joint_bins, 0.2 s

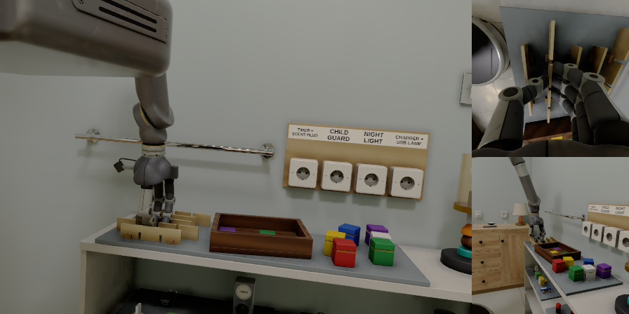R joints -30 65 -5 93 8 18 -4, 581 254 52, 11 3 -99, 96 27 11, 1, tips 0 -14 176, 30 10 178, 0 11 178, -30 11 178. Torso joints 945. Camera -190 -338 323, 90 43 -9, 43 -90 7

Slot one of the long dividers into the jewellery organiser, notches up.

128 125 128 130 128 129 128 0 128 137 122 128 123 125 128 123 125 128 123 125 128
